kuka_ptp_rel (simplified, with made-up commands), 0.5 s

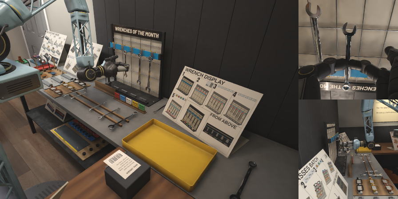R joints -10 60 -18 135 10 -99 -72, 716 -96 1061, 99 -16 -2, 16 99 1, 1, tips 0 -14 158, 30 94 177, 0 10 160, -30 94 176. Torso joints 653. Camera -171 -827 1437, 75 46 -48, 53 -84 3

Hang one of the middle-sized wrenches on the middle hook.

PTP_REL {A1 0.25, A2 0.74, A3 -0.40, A4 -4.92, A5 -0.36, A6 4.13, A7 -0.31}
GRIP(0.0)
